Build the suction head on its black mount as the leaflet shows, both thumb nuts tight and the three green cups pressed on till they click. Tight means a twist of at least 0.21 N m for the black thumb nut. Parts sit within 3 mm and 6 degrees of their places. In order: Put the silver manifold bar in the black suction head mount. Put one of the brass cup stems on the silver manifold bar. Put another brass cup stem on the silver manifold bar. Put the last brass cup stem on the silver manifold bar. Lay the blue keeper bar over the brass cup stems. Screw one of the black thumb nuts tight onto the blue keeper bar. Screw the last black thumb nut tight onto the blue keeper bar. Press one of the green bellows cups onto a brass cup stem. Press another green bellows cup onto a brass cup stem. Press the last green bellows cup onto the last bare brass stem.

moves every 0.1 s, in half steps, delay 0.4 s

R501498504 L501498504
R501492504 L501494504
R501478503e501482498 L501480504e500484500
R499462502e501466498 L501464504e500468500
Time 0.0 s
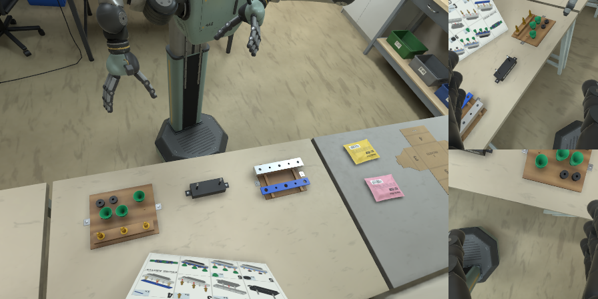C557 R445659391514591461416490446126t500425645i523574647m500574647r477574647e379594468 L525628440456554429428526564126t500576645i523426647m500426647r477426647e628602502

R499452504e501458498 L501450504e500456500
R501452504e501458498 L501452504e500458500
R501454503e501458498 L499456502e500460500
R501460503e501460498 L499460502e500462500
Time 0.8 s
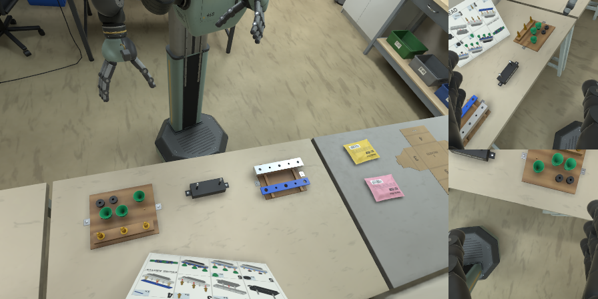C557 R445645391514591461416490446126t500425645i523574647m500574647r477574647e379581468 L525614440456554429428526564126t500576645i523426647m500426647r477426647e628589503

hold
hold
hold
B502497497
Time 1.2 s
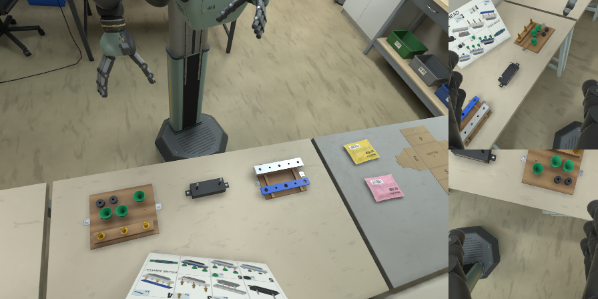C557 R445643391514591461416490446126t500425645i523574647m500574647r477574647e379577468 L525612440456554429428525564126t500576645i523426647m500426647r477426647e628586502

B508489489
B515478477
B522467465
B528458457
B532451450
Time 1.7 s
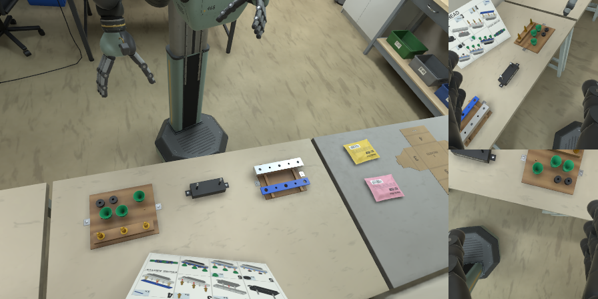C557 R444642391514591461416489447126t500425645i523574647m500574647r477574647e377577467 L524612440455554429428526565126t500576645i523426647m500426647r477426647e627586498

B532450449
B532450448
B530453451
B526461459
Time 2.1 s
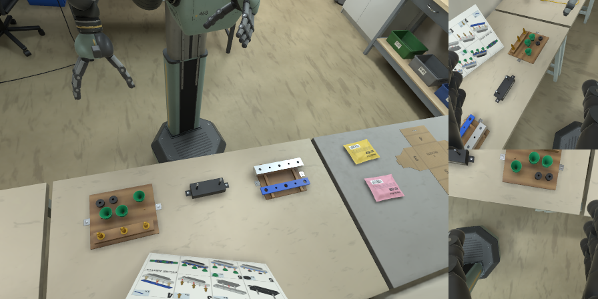C557 R422643380509591459411489457126t500425645i523574647m500574647r477574647e362577463 L507612420447554434436525572126t500576645i523426647m500426647r477426647e614586463

B520469467
B513481479
B505493492
hold
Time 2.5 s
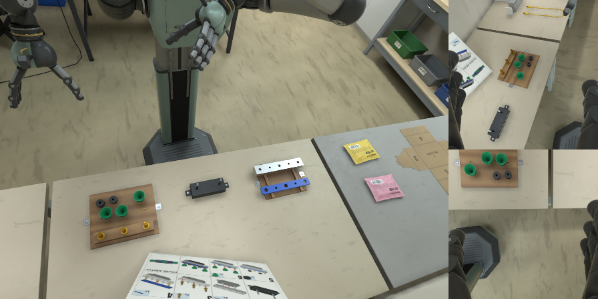C557 R390643370503591459405490470126t500425645i523574647m500574647r477574647e345577463 L479612396438554443448525581126t500576645i523426647m500426647r477426647e594585426

L512496510
hold
hold
hold
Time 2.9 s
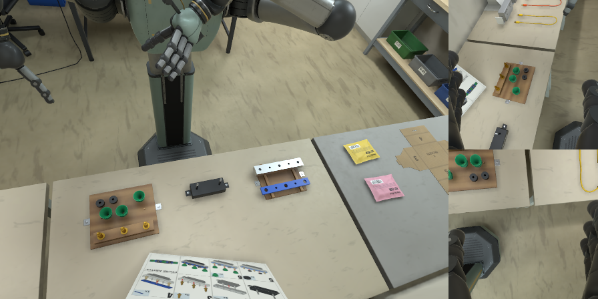C557 R378643368501591459404490475126t500425645i523574647m500574647r477574647e340577463 L469612389435555447452525584126t500576645i523426647m500426647r477426647e588586417

hold
hold
hold
hold
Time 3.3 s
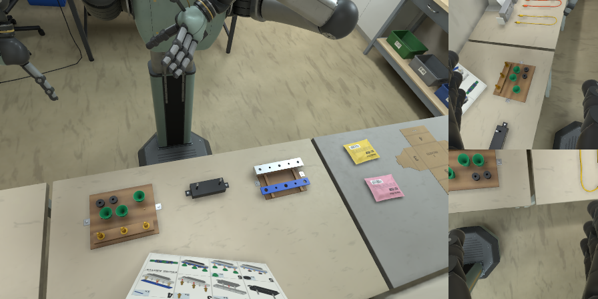C557 R380643369501591458404490475126t500425645i523574647m500574647r477574647e341577462 L471612390435554446452526584126t500576645i523426647m500426647r477426647e588586417

hold
Li500495498r500495498
Li500487494r500487494
Li500481490r500481490
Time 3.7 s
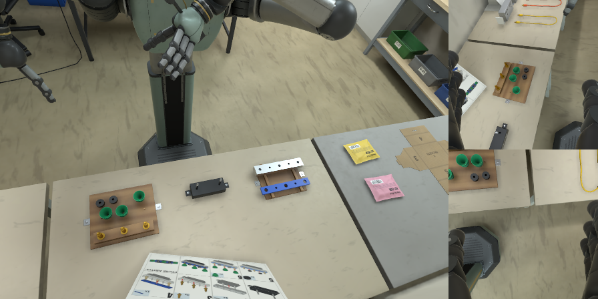C557 R379643369501591458404490475126t500425645i523574647m500574647r477574647e340577462 L470612390435554446452526584126t500576645i523426647m500426647r477426647e588586417

Li500484491r500484491
Li500487491r500487491
Li500489491r500489491
Li500491493r500491493
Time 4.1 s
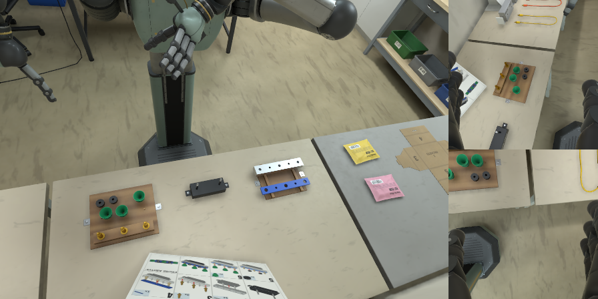C557 R379643368501591458404490475126t500425645i523574647m500574647r477574647e340577462 L470612390435554446452526584126t500576645i523418643m500426647r477418643e588586416

hold
hold
Ri500505498r500505498
Ri500514493r500514493
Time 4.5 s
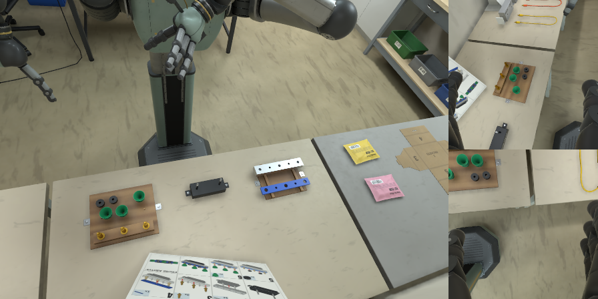C557 R379643369501591458404490475126t500425645i523574647m500574647r477574647e340577462 L470612390435554446452526584126t500576645i523402632m500426647r477402632e588586417

Ri500523487r500523487
hold
Ri500513491r500513491
Ri500509493r500509493
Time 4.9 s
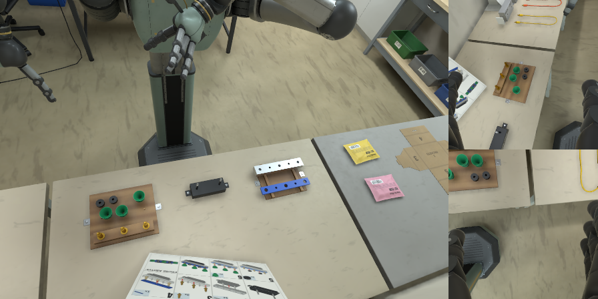C557 R379643368501591458404490475126t500425645i523576646m500574647r477576646e340577462 L470612390435554446452526584126t500576645i523397629m500426647r477397629e588586417

hold
hold
R506504495499508491500t500502500m500499500 L510502503507494504500t500498500m500502500
R512510489495518482500t500505500m500495500 L520506502517484512500t500495500m500505500
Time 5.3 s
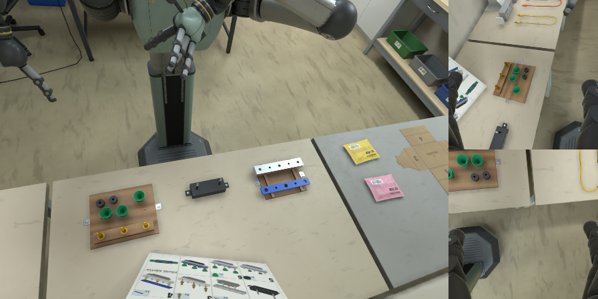C557 R379643369501591458404490475126t500424645i523597634m500574647r477597634e340577462 L470612390435554446452526584126t500576645i523397629m500426647r477397629e588586417

R519520479489532467500t500508500m500492500 L534510500531474520500t500492500m500508500
R527528469487544456500t500510500m500490500 L545514497542464526500t500490500m500510500e522544503
R530530465488550450500t500510500m500490500 L551518497549460530500t500490500m500511500e514568494
R528532465491550447500t500509500m500489500 L554520496551456531500t500491500m500511500e528550511
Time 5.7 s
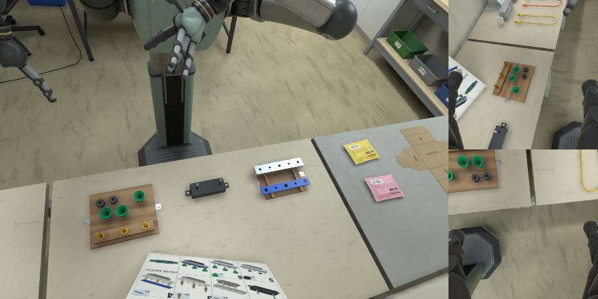C557 R380644367503591458402494480126t500425645i523602629m500573647r477602629e340579462 L471613390436555446448521583126t500574645i523397629m500427647r477397629e589586417

R528530465495548442500t500507499m500489499 L556520496551454531500t500493500m500511500e542514540
R527528469498546441500t500506499m500489499 L555518498549454530500t500494500m500511500e551496558
R524526472500546439500t500506500m500490500 L554520500549454530500t500494499m500511500e546506554
R524526472505546439500t500507500m500489500 L554520500549454530500t500493499m500511500
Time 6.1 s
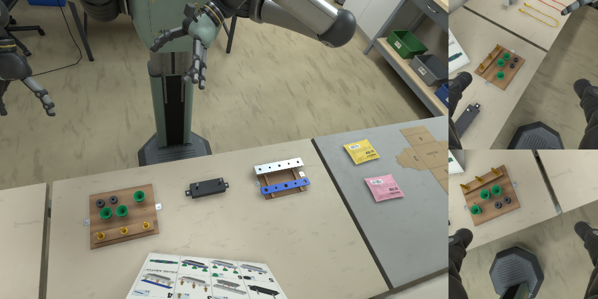C557 R385650360516583447404526512106t500437646i523602629m500561647r477602629e337588463 L481616389439560448427483566106t500563646i523397629m500440647r477397629e594597419

R522526469508542440500t500508500m500489500 L553522498547454530500t500492499m500511500
R523526467511540438500t500509500m500488500 L554524494547454530500t500492500m500510500
R522526469513540437500t500509500m500488500 L554524494549452530500t500491500m500505500
R521524473513538437500t500509500m500488500 L553524498547452530500t500491500m500504500
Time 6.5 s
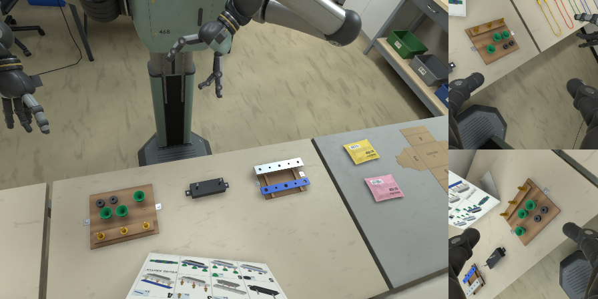C557 R391657352531572438435563542087t500443645i523602629m500548646r477602629e335595464 L493621388442566452419447525086t500556645i523397629m500453647r477397629e604598431

R522524476516538436500t500509500m500488500 L555526498548450528500t500491500
R522522477519536439500t500509500m500490500 L552526500546452527500t500491500
R520522475524536438500t500509500m500495500e493528470 L553528498546450527500i500501501m500513498r500501501
R520522475524534438500t500510500m500496500e496530467 L554528496546450527500t500500499i500501500m500500499r500501500
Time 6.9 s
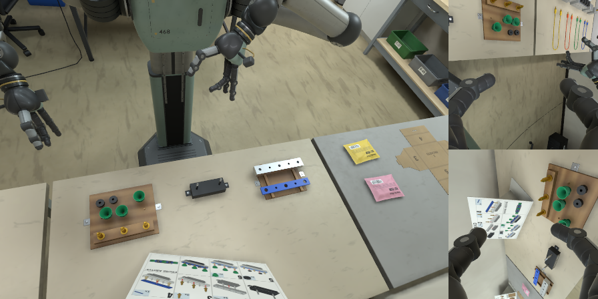C557 R396663344542561433486578561064t500452645i523602629m500534647r477602629e334600460 L504626386444570456434430474068t500548645i523397629m500462647r477397629e610605440

R521522473524534436500t500511500m500498500 L556532496546448527500t500498500m500498500
R520524475524534438500t500512499 L556532496545448525500i500499499r500499499
R520520475525534439500t500504499m500494499 L553532498545448525500i500496496r500496496
R520520477530532438500t500513496i500498502m500479492r500498502 L553534498547448525500i500496496r500496496
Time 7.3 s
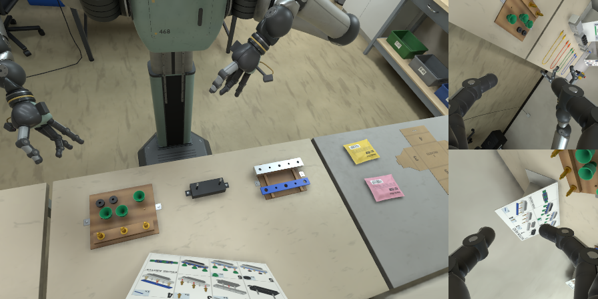C557 R401668338549550428539561569045t500462645i523602629m500524646r477602629e333606453 L516632385444573461466437430052t500539645i523397629m500469646r477397629e615609449

R517520478529530440500t500502500i500500499m500501500r500500499 L553536498545448525500i500496497r500496497
R520522477529530440500t500502500m500501500 L554538496545448525500i500498498r500498498
R520522477531532436500t500500502m500512504 L556540496545446525500i500497497r500497497e508504534
R520520477531532436500i500504496r500504496 L556540496545446523500i500499499r500499499e506502527
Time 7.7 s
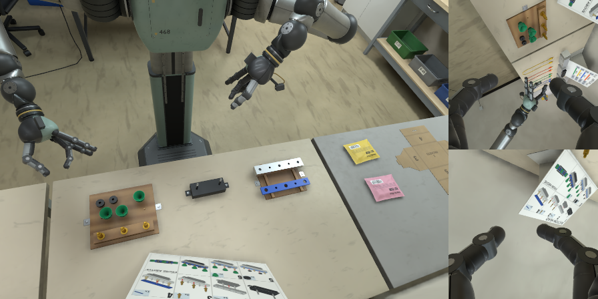C557 R405673332551540424576520562030t500472645i523602629m500520646r477602630e332610444 L527640384445576465510464407056t500538645i523400631m500465647r477400631e617613457

R520520477532530439500i500504496r500504496 L555540498543446522500e505508525
R520520477531530441500i500504496r500504496 L552542500543446522500
R517518478533530441500 L553544498543446522500
R519518479534530439500 L555546498544446520500
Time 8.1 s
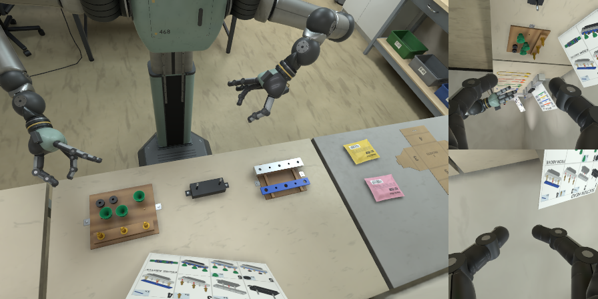C557 R409678326550534420586469540026t500475645i523599633m500519646r477599633e333613434 L539648382444577469550502414056t500538645i523398629m500464647r477398629e619615465

R520518477534530439500 L555548498544446520500
R519520479533530441500i500504496r500504496 L553548498544444520500
R519518479533532441500 L553548498544444520500
R519516479535534442500 L553548498542446520500
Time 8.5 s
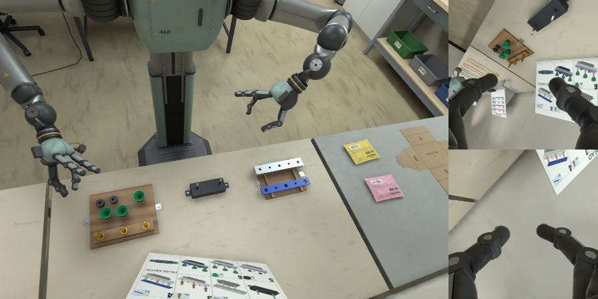C557 R413683321546532417567427509028t500476645i523599633m500522647r477599633e336616423 L551658381443577472576538447056t500538645i523397629m500464647r477397629e619618469

R519518479535534442500i500504496r500504496 L555552498542444520500
R517518478535534442500e520506456 L555554498543442518500
R518516476535532442500e522502457 L553554498543444518500
R518516476535534442500r500504496 L553556498543444518500
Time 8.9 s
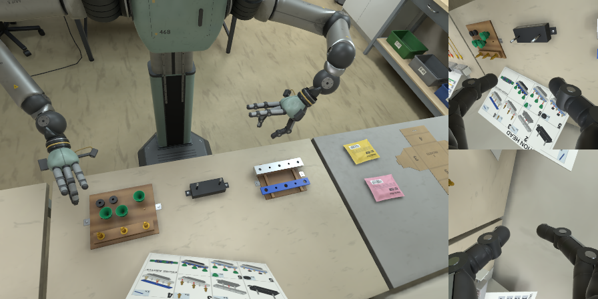C557 R417687315540534415527407476028t500476645i523598633m500522647r477598633e339618414 L562669380442577475580560498056t500538645i523397629m500464647r477397629e619620471

R517520478537536442500i500504496 L554556496543442518500
R517520478538536445500 L553556498543442518500
R520516477538538445500 L553556498543442518500
R517514478535538448500i500507494r500504496 L551554497539444516500
